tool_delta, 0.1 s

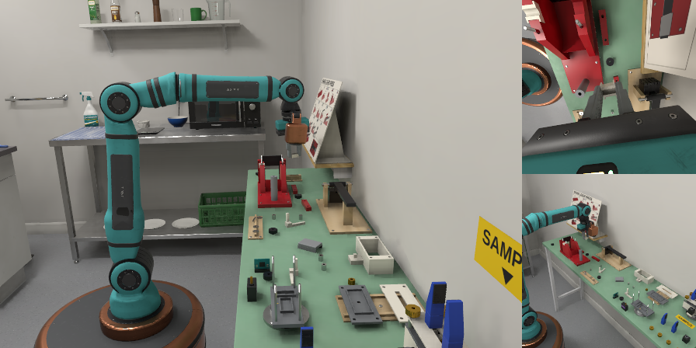R 110 312 1412, 7 100 6, 99 -7 12, 24. Camera 490, -1 26 96, 100 3 0

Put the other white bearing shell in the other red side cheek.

R582489487498502507476
